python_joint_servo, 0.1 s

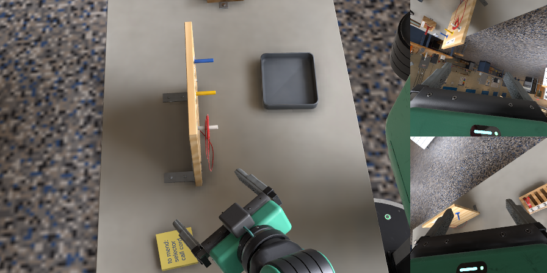R joints 84 127 -53 125 -68 63 30, 344 -562 370, 76 3 -64, -27 -89 -37, 110. L joints 67 25 -34 128 -108 86 30, 489 17 356, 41 -75 -52, 84 53 -11, 110. Torso joints 603. Base. Camera 506 302 1122, -2 -46 -89, -99 12 -4
right.servo_j([1.460, 2.219, -0.929, 2.180, -1.189, 1.099, 0.531])
right.gripper.move(0.110)
left.servo_j([1.175, 0.442, -0.592, 2.237, -1.892, 1.506, 0.532])
left.gripper.move(0.110)
torso.move(0.603)
base.move(0.000, 0.000, 0.000)

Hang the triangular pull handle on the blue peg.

right.servo_j([1.463, 2.221, -0.933, 2.174, -1.185, 1.100, 0.523])
left.servo_j([1.179, 0.436, -0.596, 2.237, -1.897, 1.508, 0.537])
base.move(-0.006, -0.036, 0.000)
